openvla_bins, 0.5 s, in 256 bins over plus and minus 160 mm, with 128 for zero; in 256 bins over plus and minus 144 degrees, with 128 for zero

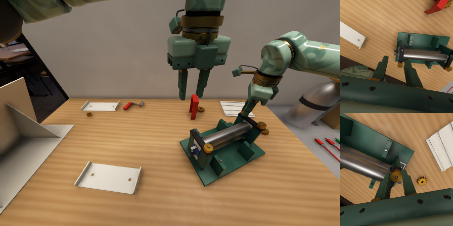R 296 -8 443, 0 73 68, 47 -60 65, 24. L 54 -51 290, 0 74 67, 97 -18 19, 37. Base. Head 1 42. Camera 447, 0 -74 -67

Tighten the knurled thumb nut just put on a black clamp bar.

128 128 128 128 155 153 37 128 128 128 128 128 128 86 128 128 128 128 128
